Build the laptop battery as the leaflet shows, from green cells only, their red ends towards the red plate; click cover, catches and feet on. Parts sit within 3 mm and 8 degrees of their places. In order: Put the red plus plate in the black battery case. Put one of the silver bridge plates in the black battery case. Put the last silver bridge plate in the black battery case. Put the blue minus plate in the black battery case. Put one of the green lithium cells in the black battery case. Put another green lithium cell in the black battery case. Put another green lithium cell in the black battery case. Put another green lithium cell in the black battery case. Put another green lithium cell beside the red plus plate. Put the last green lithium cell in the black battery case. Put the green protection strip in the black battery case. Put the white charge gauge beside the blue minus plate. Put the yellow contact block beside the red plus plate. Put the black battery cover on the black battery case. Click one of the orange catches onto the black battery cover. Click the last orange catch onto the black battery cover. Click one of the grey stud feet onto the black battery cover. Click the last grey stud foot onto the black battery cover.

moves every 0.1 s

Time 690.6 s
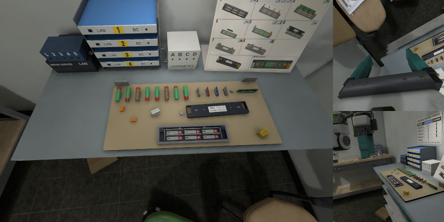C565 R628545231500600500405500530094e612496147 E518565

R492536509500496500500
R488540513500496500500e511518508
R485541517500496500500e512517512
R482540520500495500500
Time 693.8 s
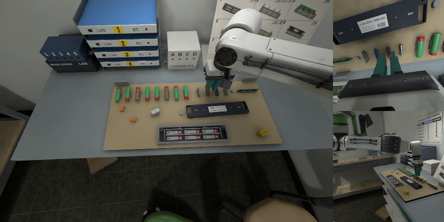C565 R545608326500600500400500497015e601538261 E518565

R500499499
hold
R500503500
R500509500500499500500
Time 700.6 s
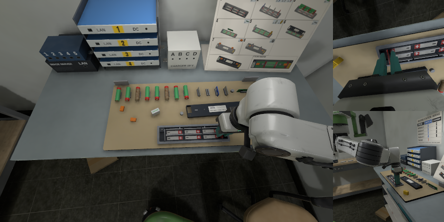C565 R550613281499600500400499496016e621542232 E518565

hold
R500495500
R500487500
R502481506
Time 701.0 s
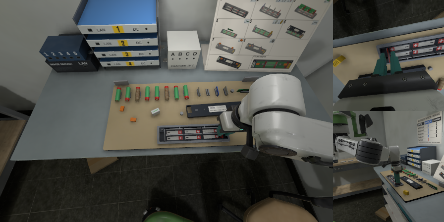C565 R550609281499600500400499496016e621541232 E518565

R505479516
R509483529
R513489539
R515495545e491490519
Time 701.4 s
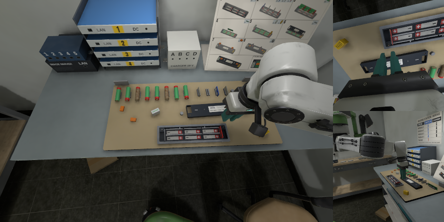C565 R555603294499600500400499496016e620536236 E518565

R515498548
R515499548
R515500547
R515501544
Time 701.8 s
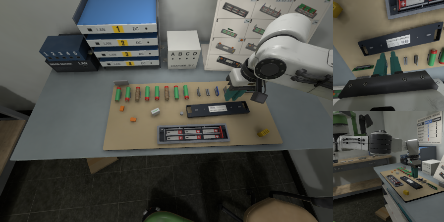C565 R561603315499600500400499496016e614534245 E518565

R514502540500500499500e485497521
R511505531
R507510521
R503510511
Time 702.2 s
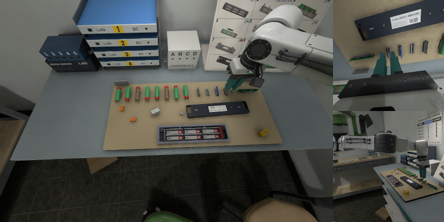C565 R565606326500600499400500496016e609535253 E518565

R501504504
hold
hold
hold
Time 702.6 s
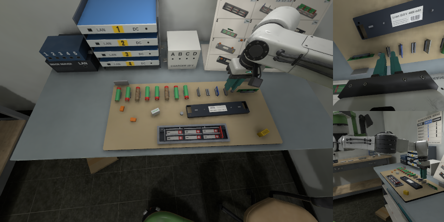C565 R565607327500600500400500496016e608536253 E518565

R500507500
R500513500500501500500
R500515499
R500513500
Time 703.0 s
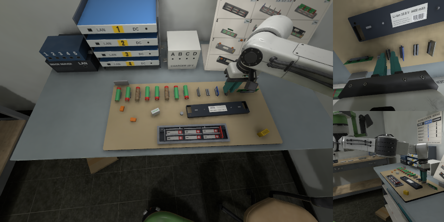C565 R566612327500600500400500497016e608538253 E518565

R500509500
hold
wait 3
R500499500500500500485
hold
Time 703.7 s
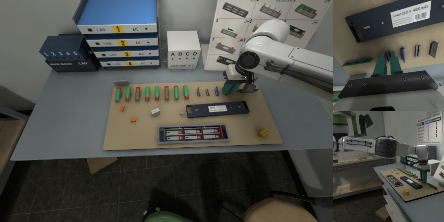C565 R566613327500600500400500497016e608540253 E518565

hold
hold
hold
hold
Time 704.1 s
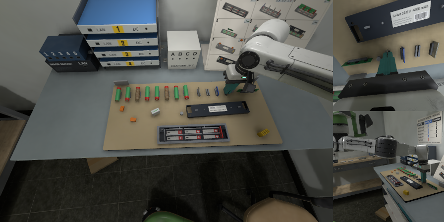C565 R565613327500600500400500497002e608540253 E518565

R500498500
R500491499
R498483497
R493477489e507485494
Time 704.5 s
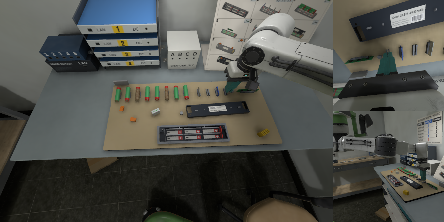C565 R565609326500600500400500497002e608538253 E518565

R486476480e508484493
R479481469e510489489
R473488461e509495489
R470493457e508497490
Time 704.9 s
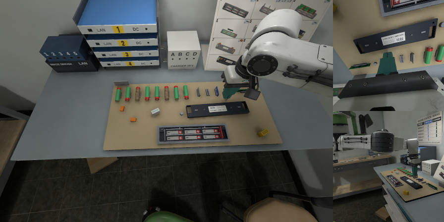C565 R555602312500600500400500497002e612533249 E518565

R470497456
R470500456
R470500456
R470502456
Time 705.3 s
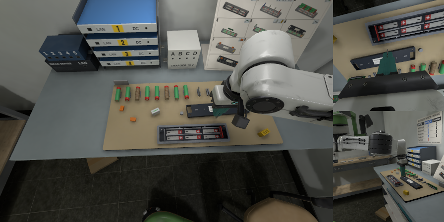C565 R542601293500600500400500497002e614534246 E518565

R471503458e498505502
R476509465
R482516475
R490519486
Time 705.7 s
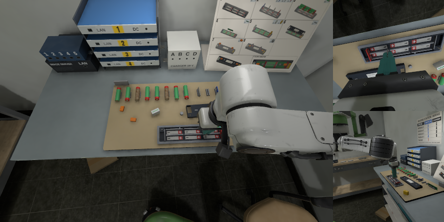C565 R533606280500600500400500497002e613539247 E518565

R497516495
R500509500
hold
R500500500
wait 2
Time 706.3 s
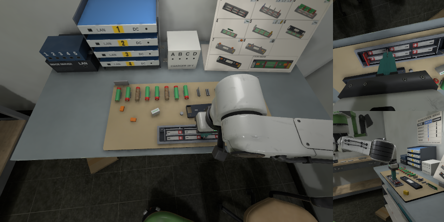C565 R533610280500600500400500497002e612542247 E518565

hold
R500501500
R500502500
R500503500500499500500
R500504499
